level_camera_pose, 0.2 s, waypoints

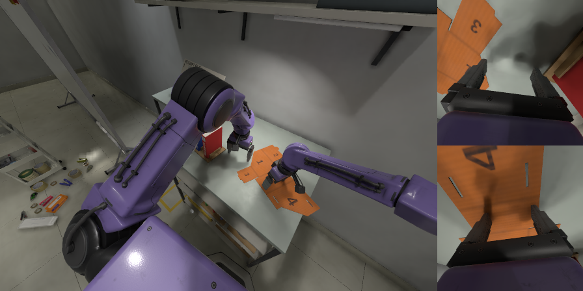R 244 580 322, -6 99 9, -90 -1 -43, 85. L 102 558 463, 3 100 -2, -85 3 53, 94. Base. Camera 1396, 0 73 68, 100 0 0
R561645331494599509410499457085 L525639366503600498415503553094 B500500500

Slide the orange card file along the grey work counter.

R558647331490599512416498446085 L526640366502600498415503553094
